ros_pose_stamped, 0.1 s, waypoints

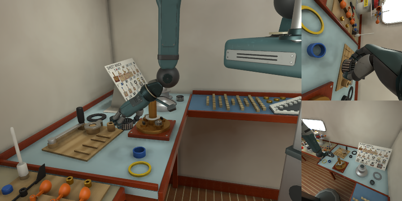R 366 421 103, 58 4 -81, -6 100 0, 42, tips 15 17 124, 21 74 125, 4 74 125. Base. Camera -301 659 408, 85 -44 -30, -47 -88 -4
pose: {position: {x: 0.3657, y: 0.4211, z: 0.1031}, orientation: {x: -0.030, y: 0.951, z: 0.010, w: 0.308}}
gripper: {position: 0.0424}
thumb: {thumb_x: 0.0155, thumb_y: 0.0168, thumb_z: 0.1241}
index: {index_x: 0.0212, index_y: 0.0744, index_z: 0.1253}
middle: {middle_x: 0.0040, middle_y: 0.0741, middle_z: 0.1253}
base: {forward: 0.0000, left: 0.0000, turn_left: 0.000}

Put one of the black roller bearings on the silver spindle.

pose: {position: {x: 0.4049, y: 0.3510, z: 0.2002}, orientation: {x: 0.041, y: 0.951, z: -0.015, w: 0.306}}
gripper: {position: 0.0285}
thumb: {thumb_x: 0.0162, thumb_y: 0.0323, thumb_z: 0.1217}
index: {index_x: 0.0205, index_y: 0.0628, index_z: 0.1233}
middle: {middle_x: 0.0042, middle_y: 0.0688, middle_z: 0.1241}
base: {forward: 0.0002, left: 0.0000, turn_left: 0.000}
